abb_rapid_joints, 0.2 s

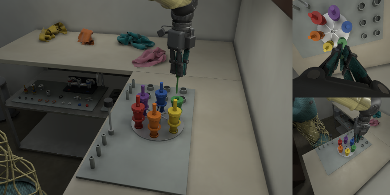R joints 128 36 35 86 -55 -66 -84, 840 -334 236, -1 -1 -100, 93 37 -1, 6. Torso joints 655. Camera 392 -1030 627, 36 77 -53, 91 -42 0
MoveAbsJ [127.9,36.2,34.8,86.1,-55.2,-66.4,-84.2], vmax, fine, tool0;
g_MoveTo 6.1;
Set_torso [654.7];

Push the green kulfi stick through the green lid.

MoveAbsJ [127.1,35.9,34.7,85.7,-55.6,-65.5,-84.6], vmax, fine, tool0;
g_MoveTo 0.0;
